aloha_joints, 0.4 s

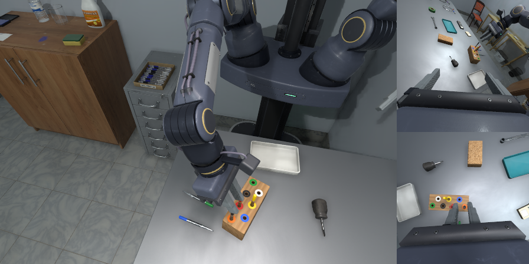R joints -14 72 -2 37 9 69 102, 665 33 146, 1 45 -89, 100 -2 0, 22. L joints 45 2 -12 134 68 55 59, 352 321 220, 73 -45 -51, -30 -88 36, 110. Torso joints 519. Camera 888 74 632, -57 -32 -75, -45 89 -3
[0.791, 0.030, -0.201, 2.333, 1.190, 0.954, 1.036, 1.00, -0.249, 1.250, -0.037, 0.643, 0.152, 1.210, 1.777, 0.20, 0.519]

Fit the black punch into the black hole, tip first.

[0.791, 0.030, -0.201, 2.333, 1.190, 0.954, 1.036, 1.00, -0.241, 1.260, -0.038, 0.640, 0.157, 1.197, 1.785, 0.20, 0.519]
